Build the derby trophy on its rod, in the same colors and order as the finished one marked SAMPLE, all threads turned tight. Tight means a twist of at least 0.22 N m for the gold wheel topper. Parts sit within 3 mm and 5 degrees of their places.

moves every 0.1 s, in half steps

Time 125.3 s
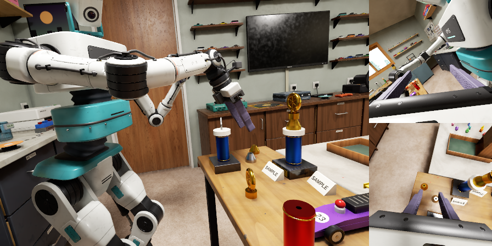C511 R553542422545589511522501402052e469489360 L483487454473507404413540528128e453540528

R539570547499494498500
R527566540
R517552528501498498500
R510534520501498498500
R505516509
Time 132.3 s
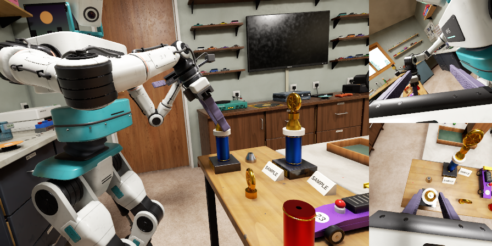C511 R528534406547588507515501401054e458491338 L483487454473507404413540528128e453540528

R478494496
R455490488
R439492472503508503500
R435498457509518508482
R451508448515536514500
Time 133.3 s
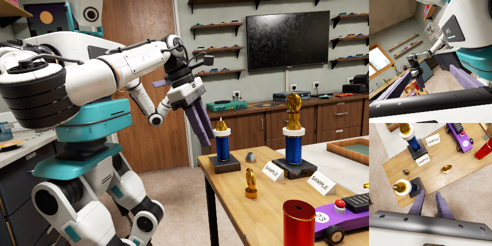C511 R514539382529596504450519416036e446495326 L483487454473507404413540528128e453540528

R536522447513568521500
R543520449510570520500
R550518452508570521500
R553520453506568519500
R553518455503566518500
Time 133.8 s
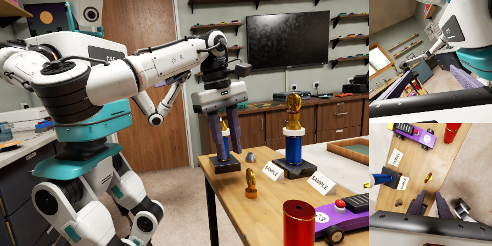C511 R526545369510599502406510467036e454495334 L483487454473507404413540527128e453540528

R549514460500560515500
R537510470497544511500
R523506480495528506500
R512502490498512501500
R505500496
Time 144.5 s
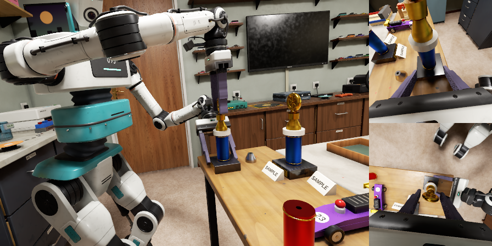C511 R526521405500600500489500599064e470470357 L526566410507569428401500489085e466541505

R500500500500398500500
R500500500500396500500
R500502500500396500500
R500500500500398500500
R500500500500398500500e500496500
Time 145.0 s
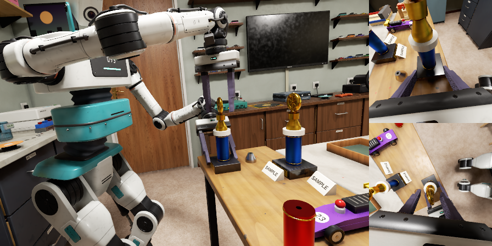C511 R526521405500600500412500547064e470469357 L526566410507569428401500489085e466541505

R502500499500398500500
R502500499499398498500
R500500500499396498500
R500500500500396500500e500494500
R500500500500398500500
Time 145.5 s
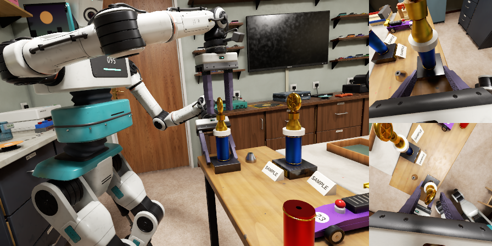C511 R526521405500600500412500453064e470468357 L526566410507569428401500489085e466541505

R500498500500398500500
R500500500500398500500
R500500500500398500500e499494498
R500500500500404500474
R500500500500434500500
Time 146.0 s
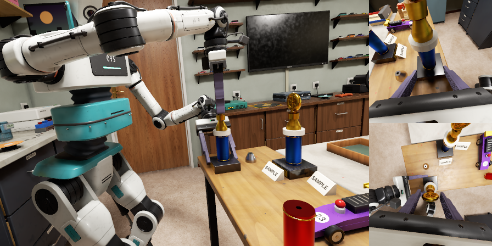C511 R526521405500600500493500400064e470467357 L526566410507569428401500489085e466540505

R500502500500468500500
hold
R500500500500504500500
R500500500500542500500
R500502500500582500500
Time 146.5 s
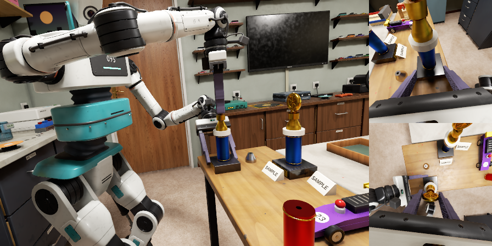C511 R526521405500600500488500401052e470468357 L526566410507569428401500489085e466540505

R500502500500600500500e500498500
R500502500500602500500
R500502500500604500500
R500502500500604500500
R500502500500602500500
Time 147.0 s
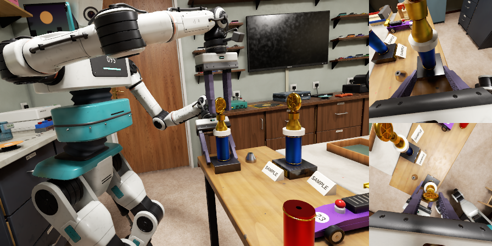C511 R526521405500600500407500462051e470468357 L526566410507569428401500489085e466540505

R500502500500602500500e500496500
R499502498500604500500
R499502498500604500500
R499502498500602500500
R499502498500602500500
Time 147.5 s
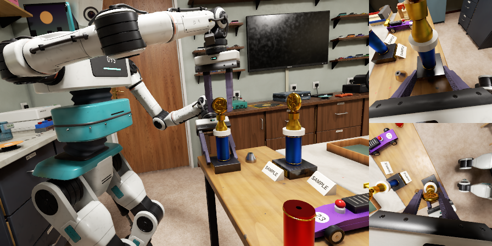C511 R526521405500600500416500555051e470469357 L526566410507569428401500490085e466540505

R499502498500604500500e503498503
R499502498500604500500
R499502498500602500500
R499502498498602501500
R500502500498604501500e498498501
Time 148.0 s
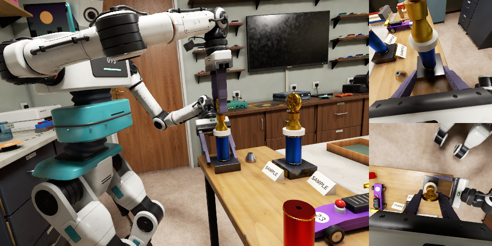C511 R526521405500600500488500599051e471469357 L526566410507569428401500490085e466541505

R499502498500604500500
R499502498500602500500
R500502500500602500500
R500502500500604500500
R500502500500604500500e500498500
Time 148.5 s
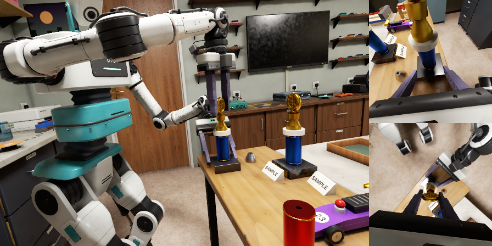C511 R526521405500600500582500557051e471470357 L526566410507569428401500489085e466541505

R500502500500602500500
R500502500500596500513
R500502500500566500500
R500502500500532500500
hold
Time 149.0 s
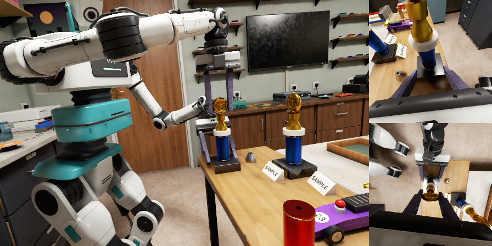C511 R526521405500600500600500500057e471470357 L526566410507569428401500489085e466541505

hold
R500500500500500500500
hold
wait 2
R500498500500456500500
R500498500500412500500
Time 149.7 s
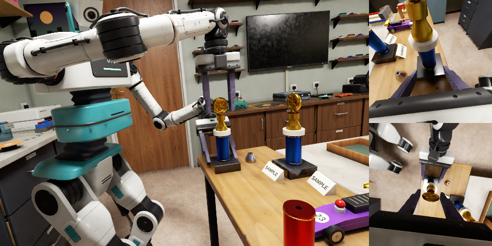C511 R526521405500600500597500522064e471470357 L526566410507569428401500489085e466541505

R500500500500396500500e500494500
R500500500500394500500
R500498500500394500500
R500500500500394500500
R500502500500396500500e502494501
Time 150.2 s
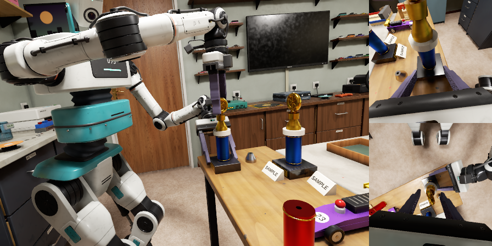C511 R526521405500600500543500590064e471470357 L526566410507569428401500489085e466541505

R500500500500396500500
R500500500500394500500
R500502500500394500500
R500500500500396500500e499492498
R500498500498396501500
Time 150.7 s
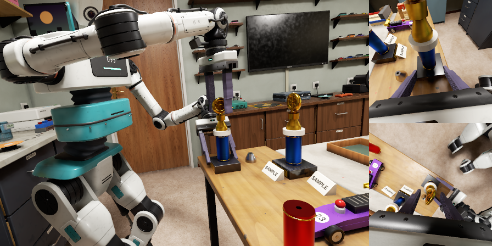C511 R526521405500600500440500580064e470469357 L526566410507569428401500489085e466540505

R500498500498396501500
R500500500500394500500
R500500500500394500500
R500500500500396500500
R500500500500396500500e499494498
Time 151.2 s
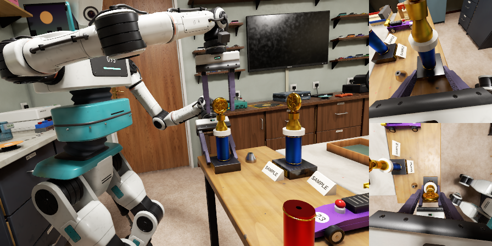C511 R526521405500600500400500503064e470469357 L526566410508569428401500489085e466540505

R500500500500396500500
R500500500500394500500
R500500500500394500500
R500500500500396500500
R500500500500396500500e500494500
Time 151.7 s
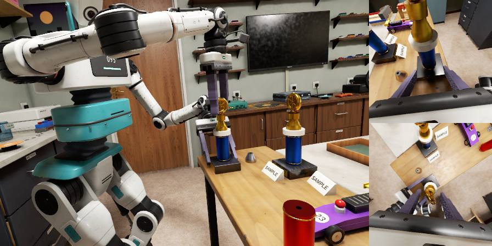C511 R526521405500600500443500418064e470469357 L526566410508569428401500489085e466540505

R500500500500394500500
R502500499502402499460
R500500500500434500460
R500500500500468500460
hold
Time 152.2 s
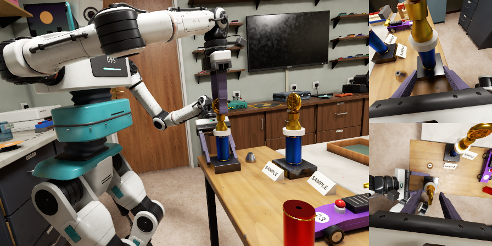C511 R526521405500600500511500401048e470468357 L526566410508569428401500489085e466541505

R500500500500504500460
R500500500500544500463
R500502500500584500500e499496498
R500502500500602500500
R500502500500606500500
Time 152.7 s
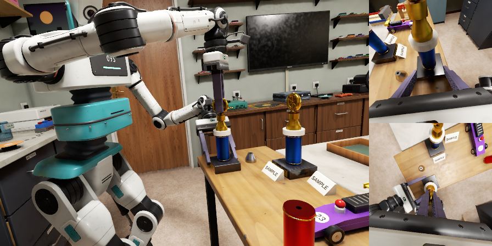C511 R526521405500600500451500413010e470468357 L526566410508569428401500489085e466540505

R500502500500606500500
R500502500500604500500e497500497
R500502500500604500500
R500502500500606500500
R500502500500606500500
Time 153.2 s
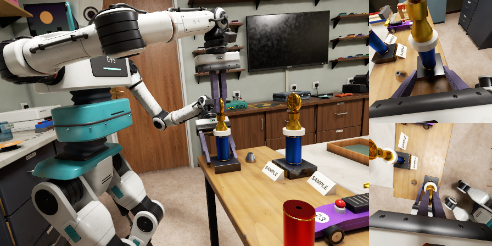C511 R526521406500600500400500493010e470468357 L526566410508569428401500489085e466541505

R500502500500606500500e500496500
R500502500500606500500
R500502500500604500500
R500502500500604500500
R500502500500606500500
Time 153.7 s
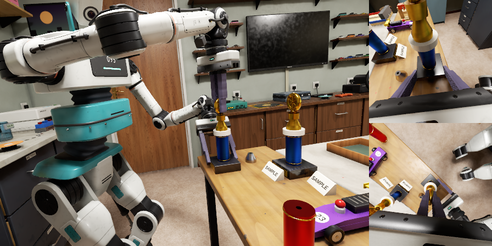C511 R526521405500600500432500573010e470469357 L526566410508569428401500489085e466540505

R500502500500606500500
R500502500500604500500e500498500
R500502500500604500500
R498502501500606500500
R498502501500606500500
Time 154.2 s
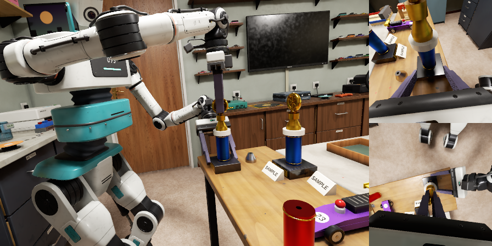C511 R526521405500600500534500594010e471469357 L526566410508569428401500489085e466541505

R498502501500606500500e503500503
R500502500500604500500
R498502501500604500500
R498502501500606500500
R498502501500600500540e502498501
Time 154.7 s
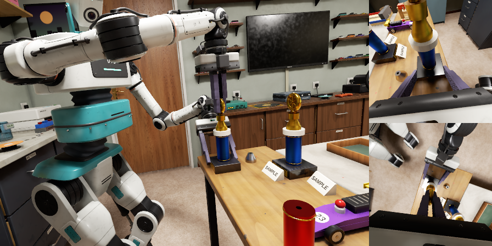C511 R526521405500600500597500523010e471470357 L526566410508569428401500489085e466541505

R500502500500566500540
R500502500500532500540
R500502500501512502540
R500502500500502500540
R500498500500498500531
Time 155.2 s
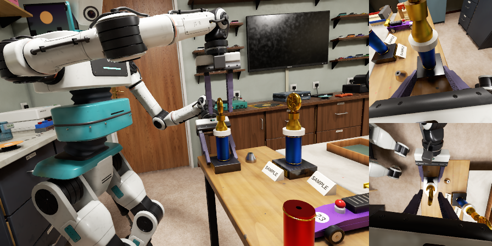C511 R526522405500600500600500500050e471470357 L526566410508569428401500489085e466540505

hold
R500498500500500500500
hold
R500500500
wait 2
R500500500500456500500
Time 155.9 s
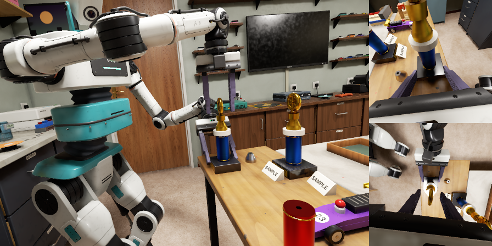C511 R526522405499600500600501504064e471470357 L526566410508569428401500489085e466540505

R500500500500414500500
R500500500500398500500
R500500500500398500500
R500500500500398500500e500492500
R498500501500396500500
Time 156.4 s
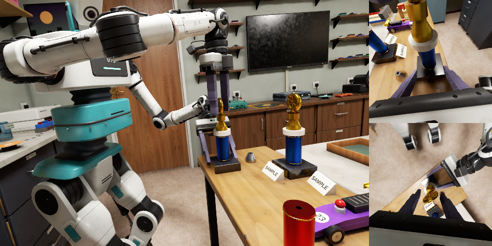C511 R526522405500600500554500584064e471470357 L526566410508569428401500489085e466540505

R500500500500396500500
R500500500500398500500
R500500500500398500500
R500498500500398500500e500492500
R500500500500398500500
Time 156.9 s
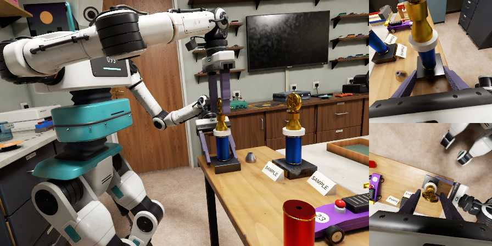C511 R526522406500600500470500595064e471469357 L526566410508569428401500489085e466541505

R499500498500396500500
R500500500500396500500
R500500500500398500500
R500500500500398500500e500496500
R500500500499398498500
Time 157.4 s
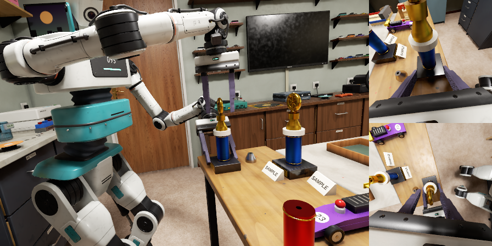C511 R526522405500600500402500520064e470469357 L526566410508569428401500489085e466541505

R500498500499398498500
R500500500500396500500e499492498
R500500500500396500500
R502500499500398500500
R500500500500398500500
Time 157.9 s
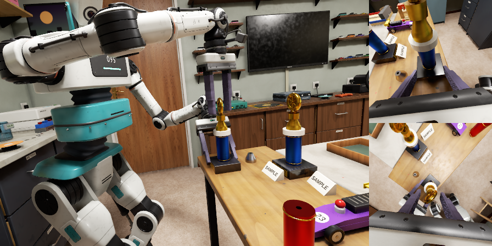C511 R526521405500600500429500430064e470468357 L526566410508569428401500489085e466540505

R500500500500398500500
R500500500500398500500
R500500500500404500474e500494500
R500500500500434500500
R500500500500468500500
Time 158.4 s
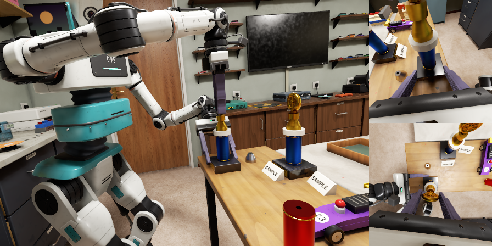C511 R526521405500600500496500400056e470468357 L526566410508569428401500489085e466540505

hold
R500500500500504500500
R500500500500542500500
R500502500500582500500
R500502500500600500500
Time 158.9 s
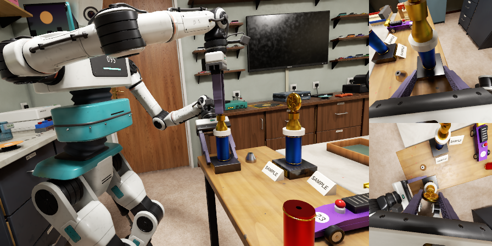C511 R526521405500600500461500408051e470468357 L526566410508569428401500489085e466540505

R500502500500604500500e500498500
R500502500500604500500
R500502500500602500500
R500502500500602500500
R500502500500604500500e500498500
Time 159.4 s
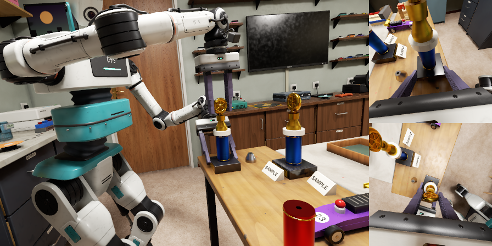C511 R526522405500600500402500481051e470469357 L526566410508569428401500489085e466541505

R500502500500604500500
R500502500500602500500
R500502500500602500500
R500502500500602500500
R500502500500604500500e500498500
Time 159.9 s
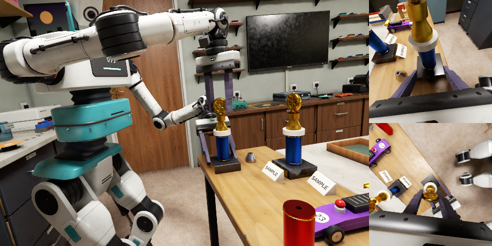C511 R526522405500600500429500570051e471469357 L526566410508569428401500489085e466540505

R500502500500604500500
R500502500500602500500
R500502500500602500500
R500502500500604500500
R500502500500604500500e500500500
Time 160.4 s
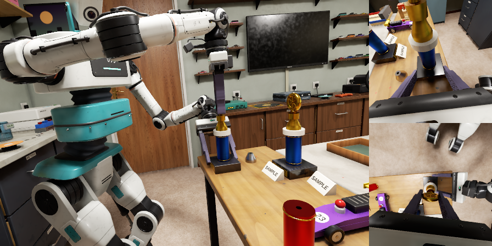C511 R526522405500600500518500598051e471470357 L526566410508569428401500489085e466540505

R500502500500602500500
R500502500500602500500
R498502501500604500500e499498498
R498502501500604500500
R500502500500602500500
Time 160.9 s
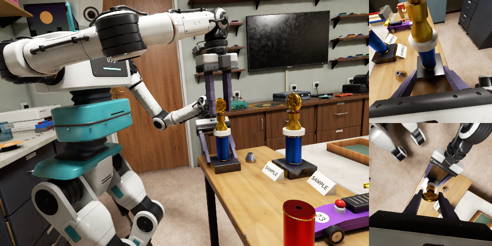C511 R526522405500600500591500540051e471469357 L526566410508569428401500489085e466541505

R500502500500596500513
R500502500500566500500
R500502500500532500500
hold
hold
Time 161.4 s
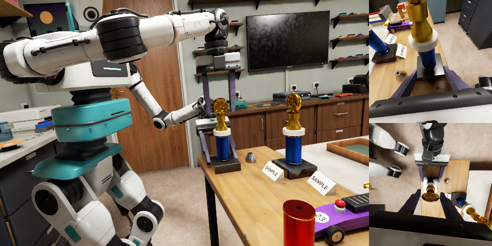C511 R526522405500600500600500500064e471471357 L526566410508569428401500489085e466541505

hold
hold
hold
R500498500500456500500
R500498500500412500500
R500500500500398500500e500494500
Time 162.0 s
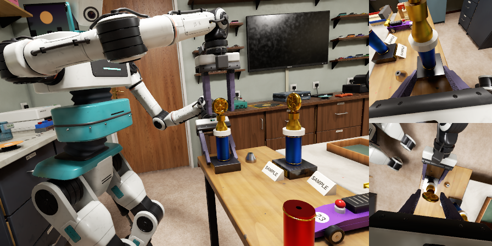C511 R526522405500600500595500532064e471471357 L526566410508569428401500489085e466540505

R498500501500396500500
R500500500500396500500
R500500500500396500500
R500500500500396500500e500494500
R499500498498396501500
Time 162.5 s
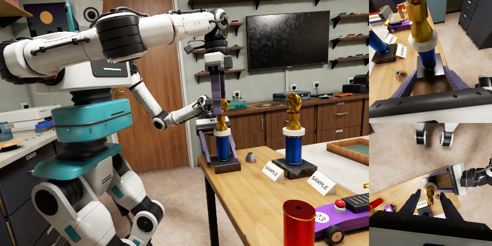C511 R526522406500600500526500597064e471470357 L526566410508569428401500489085e466541505

R499498498498396501500
R500500500500396500500
R500500500500396500500e499496498
R500500500500396500500
R500500500500396500500 L500500500
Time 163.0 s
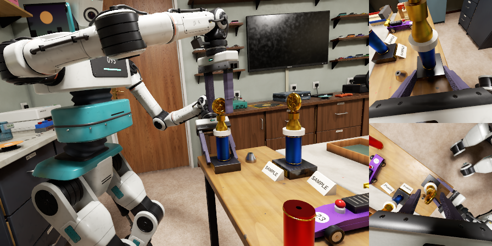C511 R526522405500600500434501575064e470469357 L526566410508569428401500489085e466541505

R500500500500396500500e499494498
R500500500500396500500
R500500500500396500500
R500500500500396500500
R500500500500396500500
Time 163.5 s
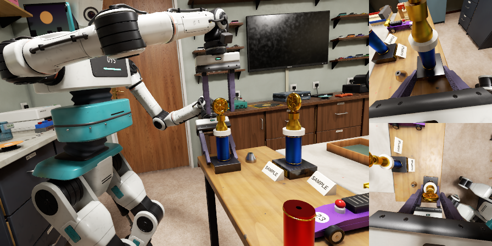C511 R526522405500600500401500486064e470469357 L526566410508569428401500489085e466541505

R500500500500394500500e500494500
R500500500500394500500
R502498499500396500500
R500500500500396500500
R500500500502396499500e499496496
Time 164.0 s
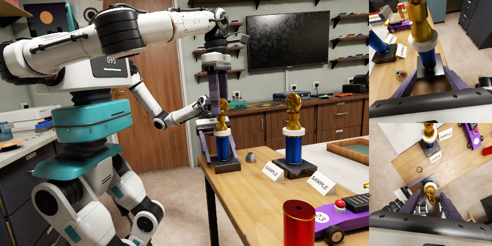C511 R526522405500600500457500409064e470469357 L526566410508569428401500489085e466541505

R500500500502402499460
R500500500500434500460
R500500500500470500460
R500500500500490500500
R500500500500504500460
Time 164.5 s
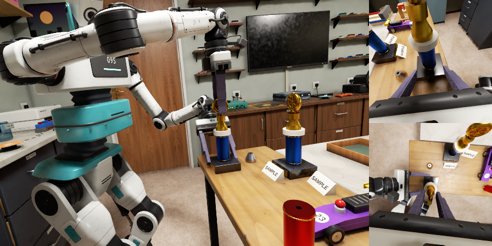C511 R526522405500600501508501400026e470468357 L526566410508569428401500489085e466541505

R500500500500544500474
R500500500500584500500
R500500500500602500500e499496498
R500500500500604500500
R500500500500604500500
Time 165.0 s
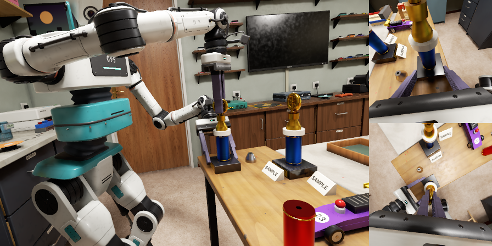C511 R526522406500600500449500414010e470468357 L526566410508569428401500489085e466540505

R500500500500604500500
R500500500500604500500
R499500498500604500500e499496498
R499500498500606500500
R499500498500606500500
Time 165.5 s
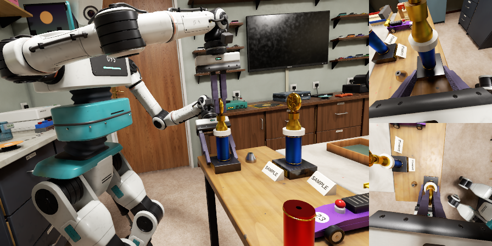C511 R526522406500600500400500505010e470468357 L526566410508569428401500489085e466540505

R500500500500604500500
R500500500498604501500
R499500498500604500500e500498500
R498500499500604500500
R498500499498604501500
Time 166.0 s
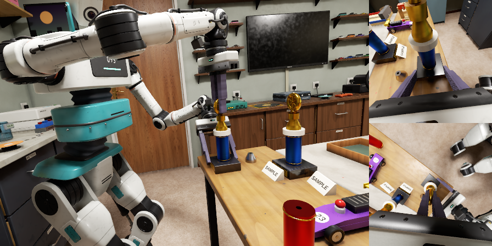C511 R526522405500600500441500581010e470469357 L526566410508569428401500489085e466541505

R500500500498604501500
R498500501500606500500e500496500
R498500501500606500500
R498500501500604500500
R500500500501604502500
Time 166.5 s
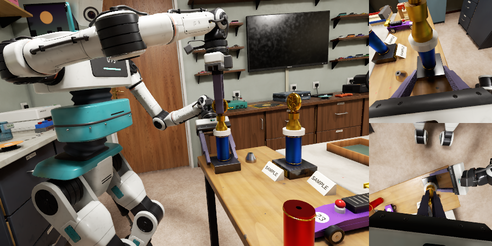C511 R526522405500600500544500590010e470470357 L526566410508569428401500489085e466541505

R498500501501604502500
R498500501500604500500e500502500
R498500501500604500500
R498500501501598502540
R500500500501566502540
